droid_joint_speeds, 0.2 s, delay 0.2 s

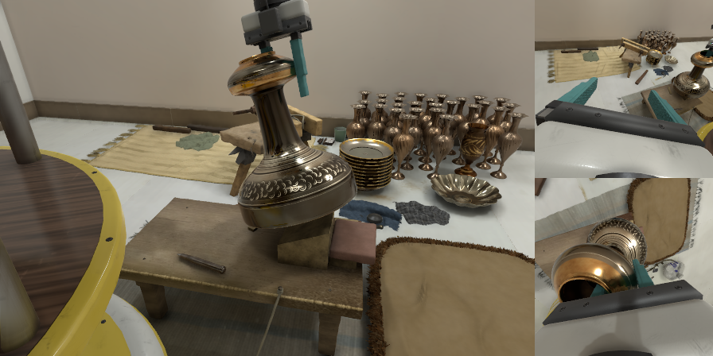R joints 45 85 -9 79 137 -21 28, 341 -543 468, -27 -14 -95, -48 -84 26, 39. L joints 32 85 5 106 106 49 -24, 528 81 586, 48 -71 -52, -84 -54 -3, 110. Camera -264 -359 625, 86 -20 -47, -23 -97 -2

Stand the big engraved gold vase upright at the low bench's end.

[0.00, 0.01, 0.00, -0.02, 0.00, 0.00, 0.00, 0.74, 0.00, 0.00, 0.00, 0.00, 0.00, 0.00, 0.00, 0.00]
